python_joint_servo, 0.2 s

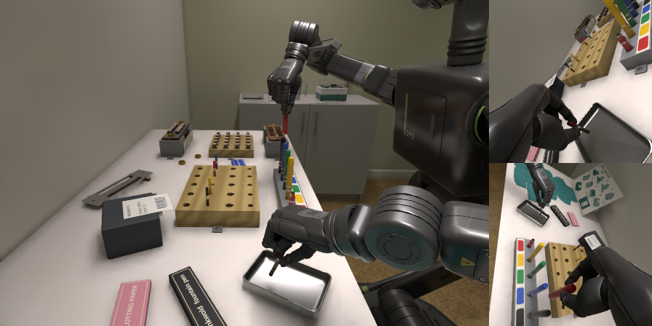R joints 121 58 -85 123 104 -67 13, 410 -130 241, 0 0 -100, 57 82 0, 2, tips 15 35 124, 16 59 126, 7 45 63, -10 43 56, -22 42 51. L joints 59 86 -62 123 95 -25 -25, 460 265 74, 32 -18 -93, -59 73 -34, 0, tips 15 -38 124, 16 -56 125, 7 -44 67, -10 -41 60, -22 -41 55. Torso joints 180. Base. Camera 522 641 402, 1 -92 -39, -100 -1 1
right.servo_j([2.107, 1.010, -1.479, 2.145, 1.816, -1.164, 0.235])
right.gripper.move(0.002)
right.move_thumb(0.015, 0.035, 0.124)
right.move_index(0.016, 0.059, 0.126)
right.move_middle(0.007, 0.045, 0.063)
right.move_ring(-0.010, 0.043, 0.056)
right.move_little(-0.022, 0.042, 0.051)
left.servo_j([1.032, 1.497, -1.074, 2.141, 1.659, -0.435, -0.442])
left.gripper.move(0.000)
left.move_thumb(0.015, -0.038, 0.124)
left.move_index(0.016, -0.056, 0.125)
left.move_middle(0.007, -0.044, 0.067)
left.move_ring(-0.010, -0.041, 0.060)
left.move_little(-0.022, -0.041, 0.055)
torso.move(0.180)
base.move(0.000, 0.000, 0.000)

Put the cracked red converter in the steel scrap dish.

right.gripper.move(0.000)
right.move_thumb(0.016, 0.045, 0.121)
right.move_index(0.017, 0.048, 0.122)
left.servo_j([1.012, 1.488, -1.088, 2.133, 1.642, -0.409, -0.449])
left.move_thumb(0.016, -0.044, 0.123)
left.move_index(0.017, -0.051, 0.124)
left.move_little(-0.021, -0.041, 0.054)
